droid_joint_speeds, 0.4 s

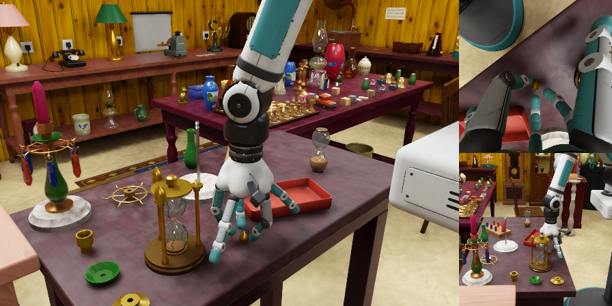R joints -29 36 123 1 21 23, 431 204 29, 0 0 -100, 100 9 0, 30, tips 0 -23 147, 111 -36 131, 14 18 146, -13 19 146, -112 -37 129. Torso joints 718. Camera -24 628 433, 71 -60 -37, -65 -76 0

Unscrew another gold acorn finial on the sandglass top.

[-0.01, -0.51, 0.07, -0.01, 0.45, 0.13, 0.81, 0.000, 0.000, 0.000, -0.002, 0.000, 0.002, 0.000, 0.000, 0.000, 0.000, 0.000, 0.000, 0.000, 0.000, 0.000, 0.000]
